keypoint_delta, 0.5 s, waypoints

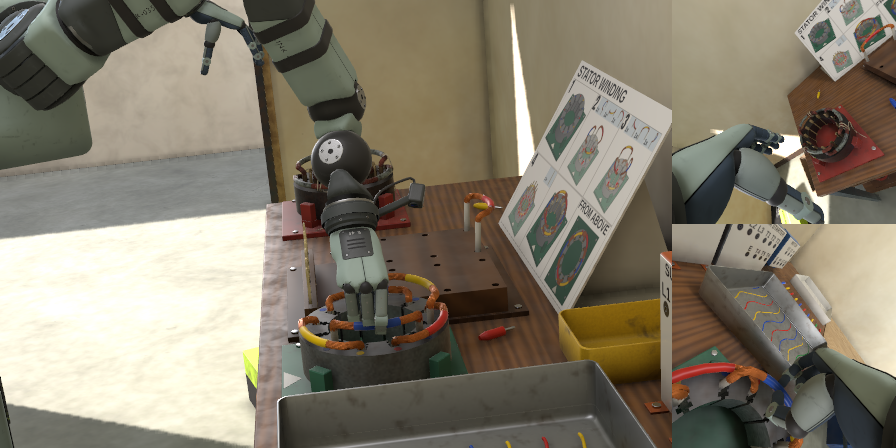R -2 479 1073, 2 100 0, 7 0 -100, 2, tips 14 27 90, 16 46 92, 5 37 53, -9 36 47. L -208 277 1791, 1 100 0, -93 1 -37, 81, tips 13 10 103, 18 -89 104, 3 -89 105, -11 -90 102. Base. Camera 574, -3 31 95, 99 10 0

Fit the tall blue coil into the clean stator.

R503470507499500511502500486t500492500i499510499m500499507r500498505 L500500500 B500500500
